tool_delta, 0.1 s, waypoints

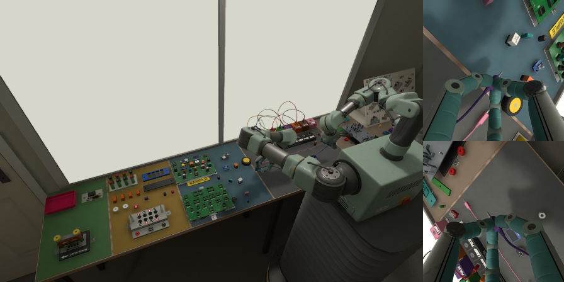R 647 965 1026, 39 87 31, -68 50 -53, 4, tips 0 -7 144, 12 4 145, -10 4 145. L 235 1040 921, -55 82 -14, -80 -57 -20, 4, tips 0 7 142, 11 -3 144, -11 -3 144. Base. Camera 1099, -1 67 74, 100 2 0

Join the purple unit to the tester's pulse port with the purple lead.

R498499499498500504497t501500501i479498488m521497487 L499504491498500500496t500498499i483502491m517503491 B500500500
